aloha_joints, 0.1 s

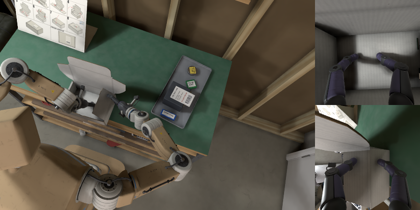R joints 61 52 -84 107 -19 -1 -128, 442 -104 85, 37 79 -49, -2 -52 -86, 50, tips 0 -34 146, 0 32 147. L joints 97 -10 -119 95 -67 -22 -73, 406 38 19, 43 1 -90, 1 -100 0, 45, tips 0 30 146, 0 -31 147. Torso joints 491. Base. Camera 39 -371 1230, 37 3 -93, 32 -94 9
[1.700, -0.176, -2.078, 1.662, -1.164, -0.375, -1.280, 0.36, 0.000, 0.030, 0.146, 0.000, -0.031, 0.147, 1.062, 0.901, -1.458, 1.875, -0.340, -0.018, -2.226, 0.40, 0.000, -0.034, 0.146, 0.000, 0.032, 0.147, 0.491, 0.000, 0.000, 0.000]

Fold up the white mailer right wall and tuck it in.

[1.675, -0.172, -2.096, 1.642, -1.141, -0.378, -1.298, 0.24, 0.000, 0.025, 0.146, 0.000, -0.027, 0.148, 1.078, 0.837, -1.489, 1.997, -0.364, -0.379, -2.280, 0.40, 0.000, -0.034, 0.146, 0.000, 0.033, 0.147, 0.490, 0.000, 0.000, 0.000]
